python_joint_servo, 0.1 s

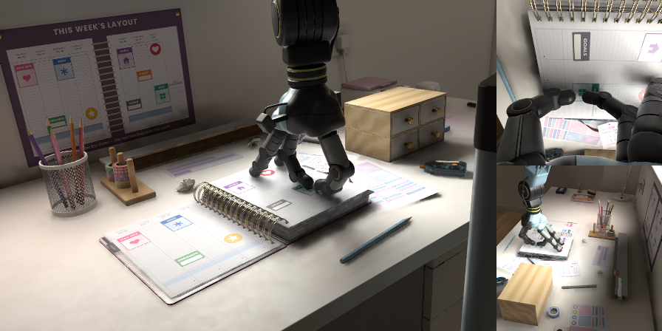R joints 39 79 0 125 2 -24 -28, 329 -218 29, -1 0 -100, 98 -21 -1, 9, tips 0 -18 157, 30 123 159, 0 15 159, -30 124 157. Torso joints 801. Base. Camera -101 385 361, 65 -68 -36, -74 -66 -9
arm.servo_j([0.672, 1.379, -0.001, 2.186, 0.027, -0.416, -0.480])
arm.gripper.move(0.009)
arm.move_thumb(0.000, -0.018, 0.157)
arm.move_index(0.030, 0.123, 0.159)
arm.move_middle(0.000, 0.015, 0.159)
arm.move_ring(-0.030, 0.124, 0.157)
torso.move(0.801)
base.move(0.000, 0.000, 0.000)

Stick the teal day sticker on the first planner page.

arm.servo_j([0.666, 1.383, -0.002, 2.179, 0.032, -0.409, -0.479])
arm.gripper.move(0.028)
arm.move_thumb(0.000, -0.027, 0.159)
arm.move_index(0.030, 0.125, 0.156)
arm.move_middle(0.000, 0.026, 0.162)
arm.move_ring(-0.030, 0.125, 0.157)
